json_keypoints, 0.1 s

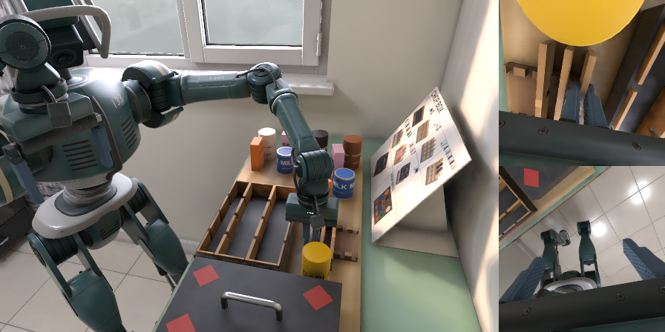R 314 -161 342, 0 0 -100, 0 -100 0, 110. L 565 190 47, 1 -1 -100, -93 -36 -1, 7. Base. Camera 832 -353 638, -53 66 -53, 80 60 -5
{"right": {"points": [313.6, -160.8, 462.0, 313.5, -95.8, 342.0, 313.6, -225.8, 342.0]}, "left": {"points": [564.0, 190.7, 167.0, 552.4, 185.2, 47.0, 577.6, 194.8, 47.1]}, "base": [0.0, 0.0, 0.000]}

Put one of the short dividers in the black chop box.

{"left": {"points": [563.8, 190.8, 183.0, 555.6, 186.4, 63.0, 574.4, 193.6, 63.1]}, "base": [-0.2, 0.0, 0.000]}
